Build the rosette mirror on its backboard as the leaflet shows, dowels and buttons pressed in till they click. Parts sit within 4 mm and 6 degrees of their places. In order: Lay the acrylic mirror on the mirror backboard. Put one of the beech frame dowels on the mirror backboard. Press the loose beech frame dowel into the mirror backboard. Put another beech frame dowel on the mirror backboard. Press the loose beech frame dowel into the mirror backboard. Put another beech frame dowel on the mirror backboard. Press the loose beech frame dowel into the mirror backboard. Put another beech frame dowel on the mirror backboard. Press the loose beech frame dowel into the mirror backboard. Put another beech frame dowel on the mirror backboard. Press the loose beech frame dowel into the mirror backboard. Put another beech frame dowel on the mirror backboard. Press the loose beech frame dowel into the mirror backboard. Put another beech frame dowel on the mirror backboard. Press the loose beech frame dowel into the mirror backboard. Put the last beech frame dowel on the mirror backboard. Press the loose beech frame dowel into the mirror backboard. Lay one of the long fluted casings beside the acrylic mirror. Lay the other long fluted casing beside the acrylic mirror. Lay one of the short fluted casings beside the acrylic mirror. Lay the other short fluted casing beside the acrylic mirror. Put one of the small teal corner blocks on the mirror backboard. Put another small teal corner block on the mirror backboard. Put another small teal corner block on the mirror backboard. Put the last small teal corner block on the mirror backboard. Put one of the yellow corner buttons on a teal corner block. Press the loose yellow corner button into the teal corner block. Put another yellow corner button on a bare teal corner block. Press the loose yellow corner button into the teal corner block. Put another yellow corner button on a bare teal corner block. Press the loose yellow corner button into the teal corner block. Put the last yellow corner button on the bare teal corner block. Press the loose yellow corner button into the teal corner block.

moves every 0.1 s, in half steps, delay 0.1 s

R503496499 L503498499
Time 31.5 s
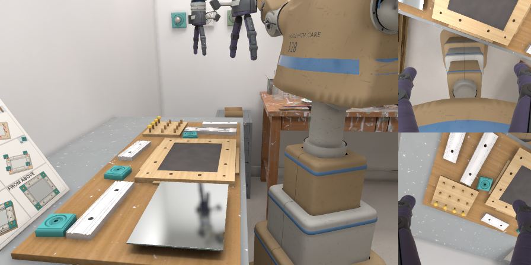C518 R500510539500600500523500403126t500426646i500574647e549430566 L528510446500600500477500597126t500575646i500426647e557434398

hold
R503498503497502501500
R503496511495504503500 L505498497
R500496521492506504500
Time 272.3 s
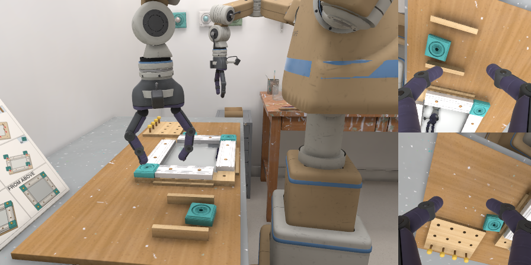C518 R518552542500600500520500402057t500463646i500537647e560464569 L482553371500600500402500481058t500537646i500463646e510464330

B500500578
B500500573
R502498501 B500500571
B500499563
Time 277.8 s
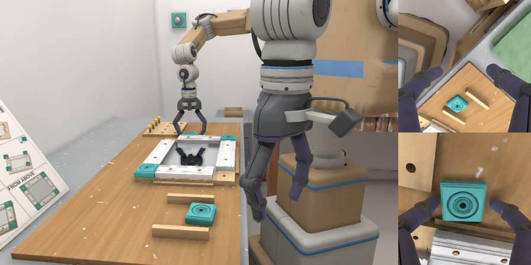C518 R489587512500600499600500506067t500458646i500542647e508486553 L523553332500600500421500439058t500537646i500463646e567464307

Rt500505500i500495500
Rt500505500i500495500
Rt500505500i500495500
Rt500505500i500495500
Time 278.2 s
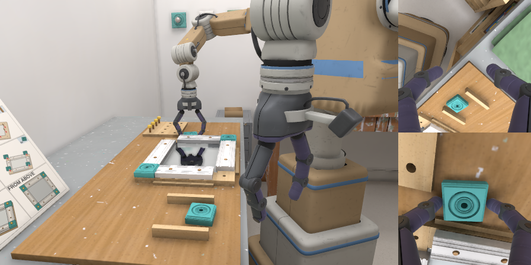C518 R489587512500600499600500506057t500463646i500536647e508486553 L523553332500600500421500439058t500537646i500463646e567464307

Rt500502500
Rt500507499i500488498
Rt500512497i500481495
Rt500514497i500479495
Rt500515497i500479495
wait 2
R503494499
R503490499
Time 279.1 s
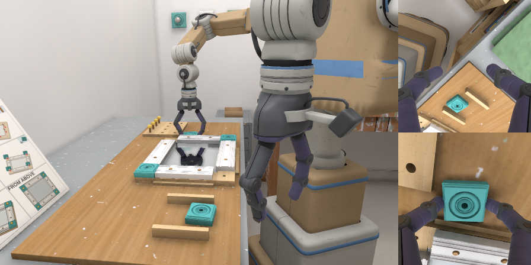C518 R489587512500600499600500506052t500466646i500534646e508486553 L523553332500600500421500439058t500537646i500463646e567464307

R502484501
R500476500500502500500
R495456496
R487440488500504500500
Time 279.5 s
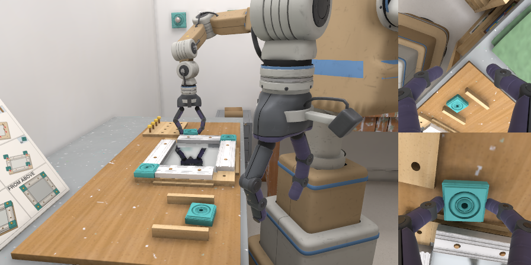C518 R488581512500600499600500505051t500466646i500534646e509483554 L523553332500600500421500439058t500537646i500463646e567464307

R468442475502510501500
R449454461503514499500
R435474453501516498500
R432492450500518500500
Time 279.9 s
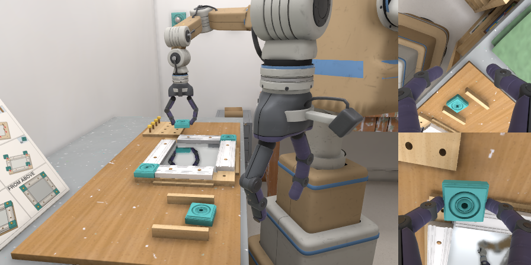C518 R480572506500600500600500497051t500466646i500534646e505479549 L523553332500600500421500439058t500537646i500463646e567464307

R439506454502516501500e460500427
R450514464502514501500
R469518478499508502500
R486520490499504502500
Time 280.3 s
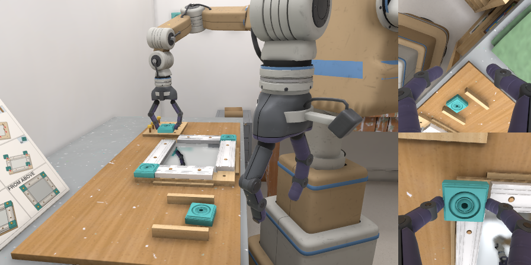C518 R466575497501600501599499485051t500466646i500534646e496480533 L523553331500600500421500439058t500537646i500463646e568465307

R497512497
hold
hold
R504498501499500502500
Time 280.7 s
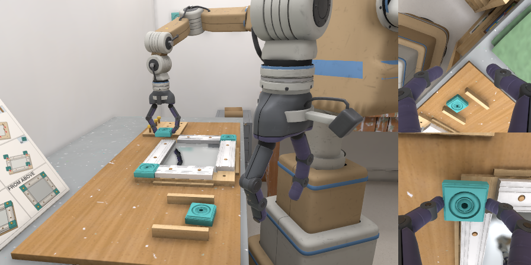C518 R465577496501600501599500485051t500466646i500534646e495481532 L523553332500600500421500439058t500537646i500463646e568465307

hold
hold
R501502503500498500500
R501508503
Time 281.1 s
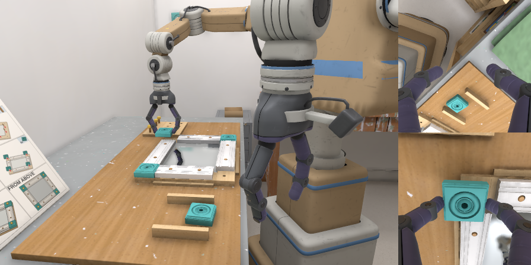C518 R466577496500600500599500485051t500466646i500534646e496481533 L523553332500600500421500439058t500537646i500463646e568465307

R503516503
R504520501
R502518501
R502512501t500511498i500484497
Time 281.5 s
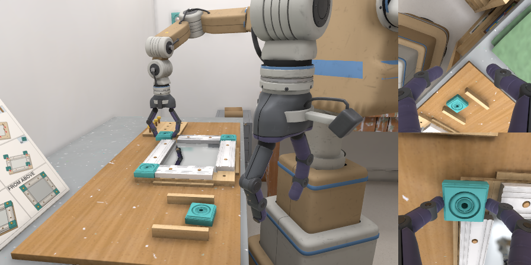C518 R466582496500600500599500486051t500466646i500534646e495484532 L523553332500600500421500439058t500537646i500463646e568465307

R502504501t500504499i500495499
Rt500499500i500501500
Rt500497500i500503500
hold
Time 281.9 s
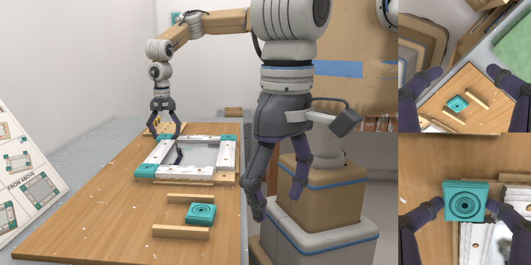C518 R466583496500600500599500486056t500463646i500536646e495485532 L523553332500600500421500439058t500537646i500463646e568465307

Ri500501500
R502498501499498497500
R500496500498498487500
R499492502498500474500
R499490502497500470500
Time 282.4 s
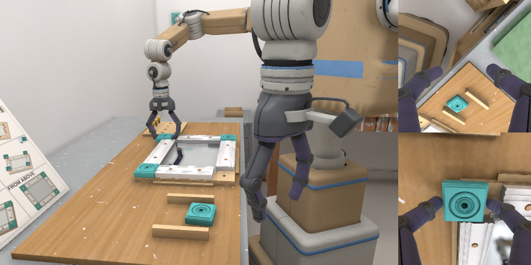C518 R465582496507600499599493487058t500463646i500537646e494485528 L523553332500600500421500439058t500537646i500463646e568465307

R503492499495500469500
R513492498496500478500
R521494498499500489500
R525496499
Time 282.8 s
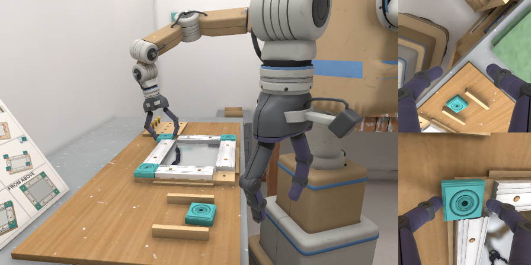C518 R466581496525597496596475487058t500462646i500537646e492486520 L523553331500600500421500439058t500537646i500463646e568465307

R523496499
hold
hold
R499496502
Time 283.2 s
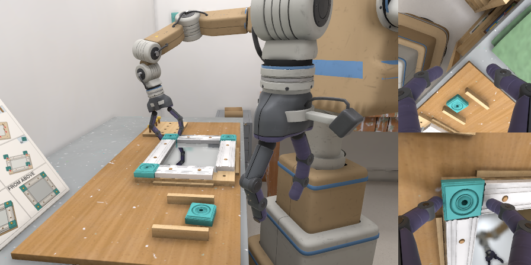C518 R470581496526596497596473487058t500462646i500537646e492486523 L524553332500600500421500439058t500537646i500463646e568465307

R497496501
R497496501
hold
hold
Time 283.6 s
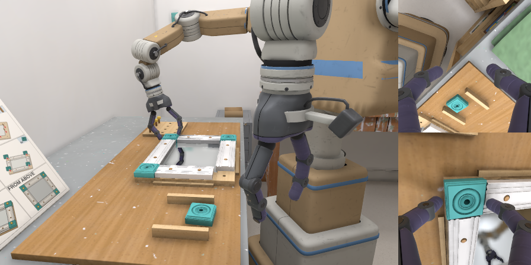C518 R469581496527596497595473487058t500462646i500537646e492486522 L523553332500600500421500439058t500537646i500463646e568465307

hold
R504484501 L496502511502506501500t500507500i500493500
R504470501 L488508526501512503500
R508452502499500504500 L481514542501520503500
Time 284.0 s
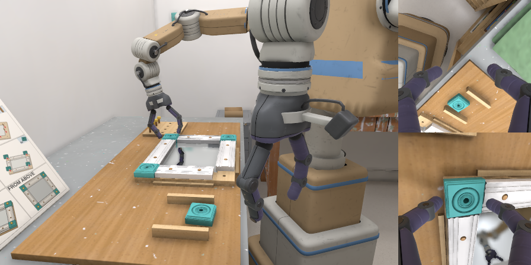C518 R469578496526596497596474487058t500462646i500537646e492484523 L522554334500600501418500442067t500542646i500459646e566465308

R515436507501500509500e510450536 L473520554503530503500
R523424513501500517500e523436553 L468522563505534504500
R533420516502502521500e532440564 L465524567507536504500
R536426518503502524500e535446555 L464526568507536504500
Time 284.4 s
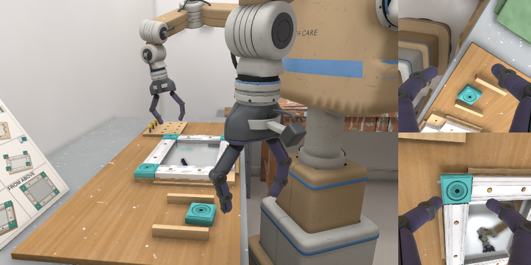C518 R473562498514599497598486486058t500462646i500537646e498472536 L515559347499600505407501464071t500544646i500456646e555467314

R533440516504500522500e533456544 L465526567505534504500
R526456512503500518500 L464528568506536502500
R517470507501500511500 L462526568508536502500
L463526566508536502500
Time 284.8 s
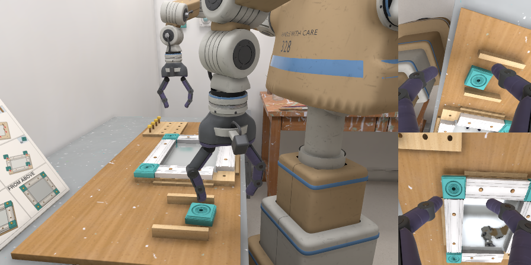C518 R478553500500600499599500486058t500462646i500537646e503466543 L508565361500600509401501487071t500544646i500456646e546470322

R504494501 L465528565506536502500
L467530561506534502500
L470532558506530502500
L479532542506522502500
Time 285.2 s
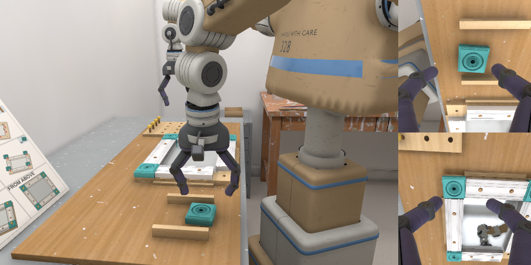C518 R478553501500600499599500486058t500462646i500537646e505465544 L499573377503599514401501517071t500544646i500456646e534476337

L489528524503514503500
L497514510501506503500
L502502501
hold
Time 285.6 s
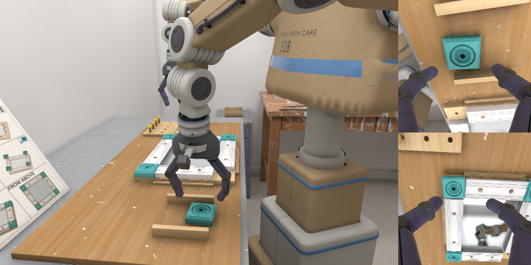C518 R478552501500600499599500486058t500462646i500537646e505465544 L497577380504599515403500523071t500544646i500456646e533479341

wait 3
L503498497
hold
L505498497
hold
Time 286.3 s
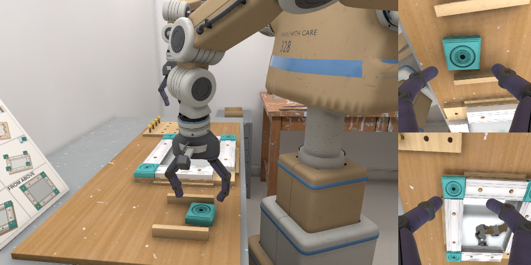C518 R478553501500600499599500486058t500462646i500537646e505465544 L497577380503599515403500523071t500544646i500456646e533480340

hold
L505506497
L506516494500498500500
L506528495
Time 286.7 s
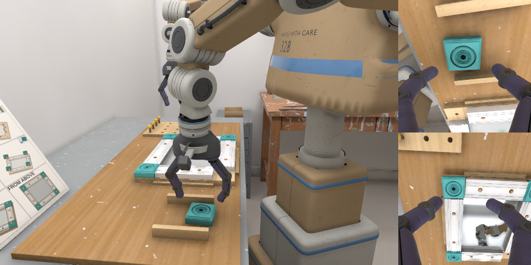C518 R478553501500600499599500486058t500462646i500537646e505465544 L497578380503599515403500523071t500544646i500456646e533480340

L503536497
L503532499
L503522499
L504510499499500502500
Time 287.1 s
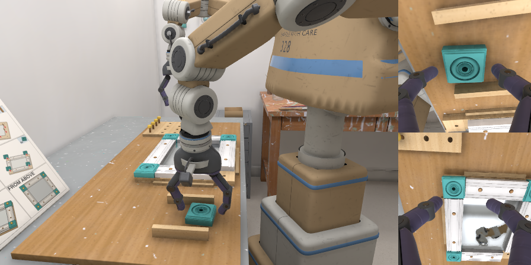C518 R478553501500600499599500486058t500462646i500537646e505465544 L497586379504599515402500522071t500544646i500456646e532486341

L504502499
hold
Lt500495500i500505500
hold
Lt500495500i500505500
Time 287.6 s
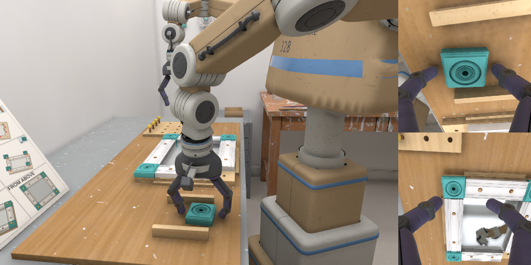C518 R478553501500600499599500486058t500462646i500537646e505465544 L498587379503599515402500522068t500542646i500458646e532486341

Lt500495500i500505500
Lt500495500i500505500
Lt500495500i500505500
Lt500495500i500505500
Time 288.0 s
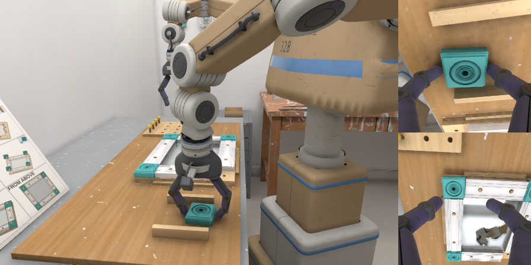C518 R478553501500600499599500486058t500462646i500537646e505465544 L498587379503599515402500522056t500536646i500464646e532486341

Lt500498500i500503500
Lt500493499i500511499
Lt500488497i500518496
Lt500486497i500521495
Lt500485497i500521495
Li500521495
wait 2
L503494499
L503490499e498488506
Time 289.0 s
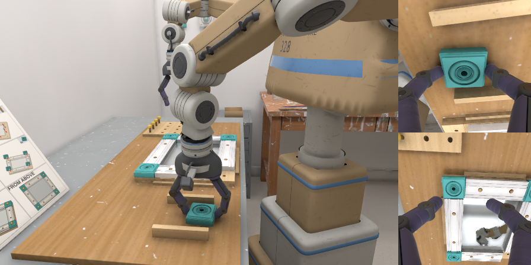C518 R478553501500600499599500486058t500462646i500537646e505465544 L498587379503599515402500522052t500534646i500466646e532486341

L503484499e496484505
L504476501e502486501
L510456509
L516436522500498500500
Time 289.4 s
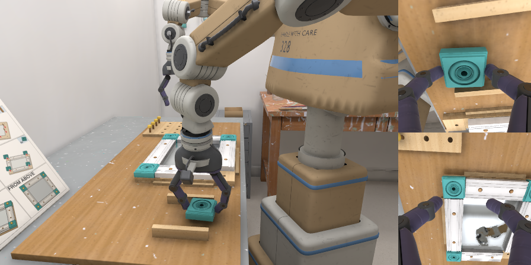C518 R478553501500600499599500486058t500462646i500537646e505465544 L498583380503599515402500522052t500534646i500466646e532483341

L528440546500496500500
L538460568501496498500
R503496499 L544476581501496498500
L547490586501496498500
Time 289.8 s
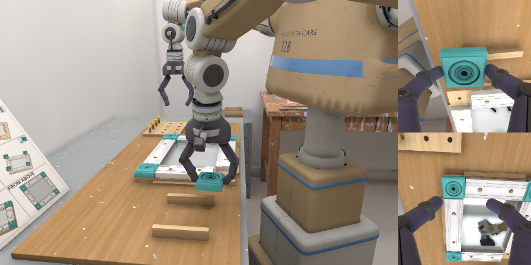C518 R478552501500600499599500486058t500462646i500537646e505465544 L505572394502599515402500519052t500534646i500466646e531476344

L547498586500496500500
L549500586500496500500
L545506579501496498500
L540514567503496499500
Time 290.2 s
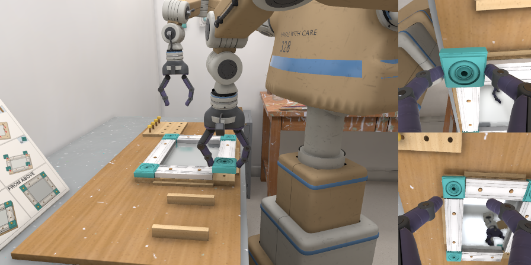C518 R478552501500600499599500486058t500462646i500537646e504465544 L515573412503599514401500516052t500534646i500466646e528479356

L528520546
L516522524
L506514508
hold
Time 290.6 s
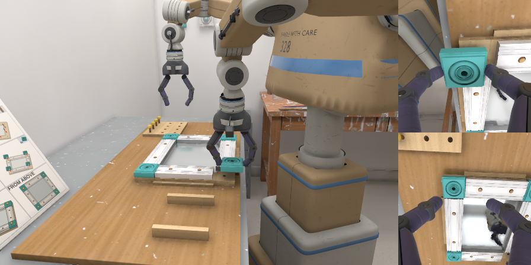C518 R478552501500600499599500486058t500462646i500537646e504465544 L519577419503599515401500515052t500534646i500466646e527483361

hold
hold
L503502497499500502500
L505508497
L505516497
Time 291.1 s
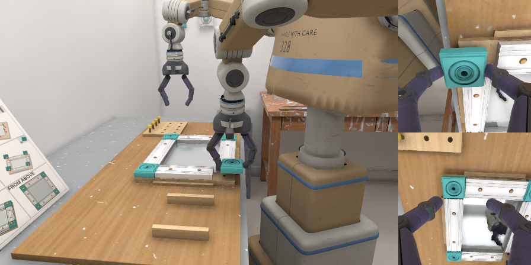C518 R478552501500600499599500486058t500462646i500537646e504465544 L519578419502599515401500515052t500534646i500466646e527483361

L503520497e496508511
L503516499e496506511
L503510499t500489498i500516497e498510506
L503504499500498500500t500496499i500506499
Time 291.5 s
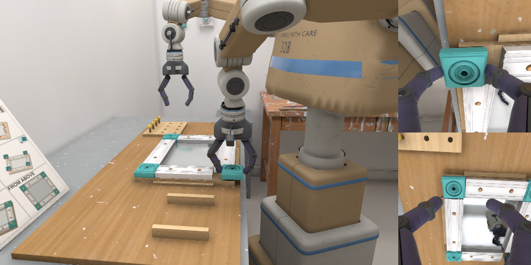C518 R478553501500600499599500486058t500462646i500537646e504465544 L519582419502599515401500515052t500534646i500466646e527485362

Lt500501500i500499500
Lt500503500i500497500
Li500498500
hold
L503498499499500502500
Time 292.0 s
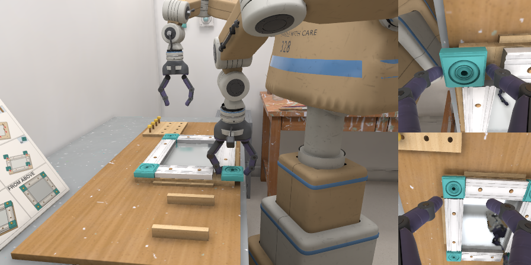C518 R478552501500600499599500486058t500462646i500537646e504465544 L519583419502599515401500514057t500537646i500463646e527486363

L505496497502500515500
L507492498502500526500
L507490498505500533500
L503492499505500531500
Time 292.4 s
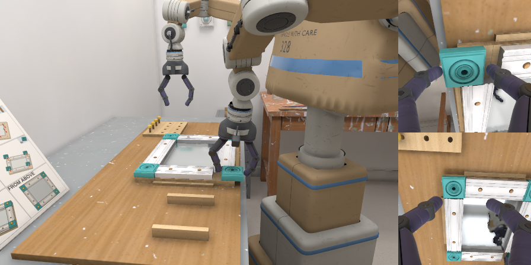C518 R478552501500600499599500486058t500462646i500537646e504465544 L519582419486598516402483514058t500537646i500463646e527486361

L492494500504500522500
L483496501501500511500i500501500
L480498502
L485498502
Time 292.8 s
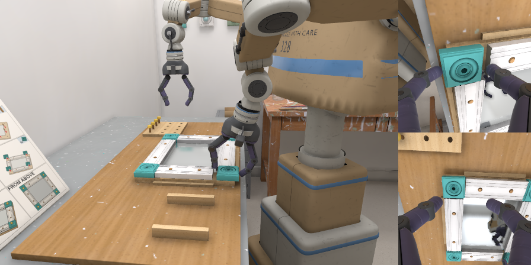C518 R478552501500600499599500486058t500462646i500537646e504465544 L515581419476595518405473514058t500537646i500462646e527486361

L492496500
L500496500
L506496500
L509494499
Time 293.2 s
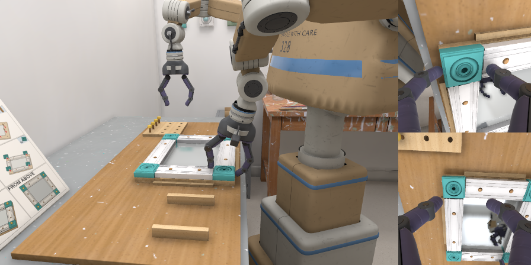C518 R478552501500600499599500486058t500462646i500537646e504465544 L514581419476595518405473514058t500537646i500463646e527486361

L507494498
hold
hold
Lt500501500
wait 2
R494504506t500512500i500488500 L503482499
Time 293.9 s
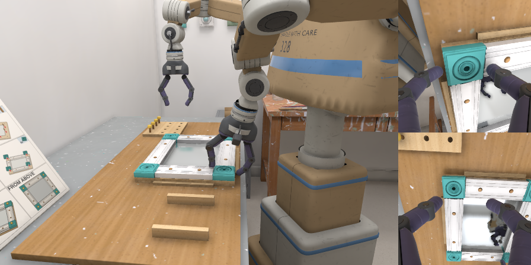C518 R478552501500600499599500486058t500462646i500537646e504465544 L515580419476595518405473514058t500538646i500463646e527485361

R483512516497500501500 L504464495
R466520527496500501500t500512500i500488500 L504450472498500499500
R455528538494500500500t500502499i500497499 L508444448497500495500
R443536547493500502500t500506499i500491498 L511452424496500492500
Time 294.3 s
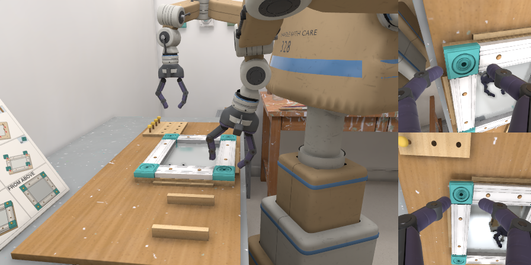C518 R471558507501600496599499486033t500475646i500525646e505469546 L515571413477596517404474514058t500538646i500463646e528478354

R438538550492500504500t500501500i500498500 L512466407494500492500e528462423
R435540553492500504500t500507499i500492498 L512472399494500492500e537468415
R437540554492500504500t500501501i500500501 L513476397494498492500e543476415
R440538551492500504500t500504499i500495499 L513478395493498489500e547478422
